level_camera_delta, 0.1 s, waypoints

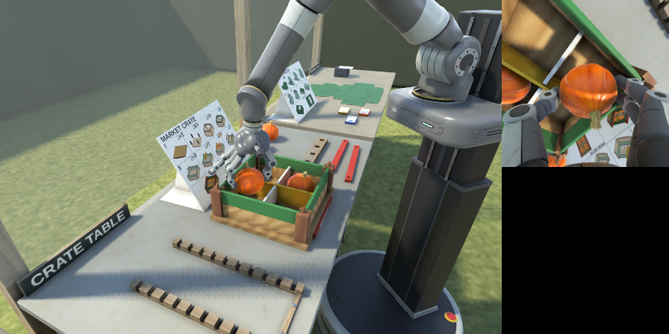R -14 540 857, -7 100 1, -98 -6 -20, 92, tips 0 -53 177, 30 58 178, 0 62 178, -30 125 157. Base. Camera 677, -1 51 86, 100 2 0

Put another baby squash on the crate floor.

R500534500501502499486t500518498i500488500m500489501r500499500 B500500500
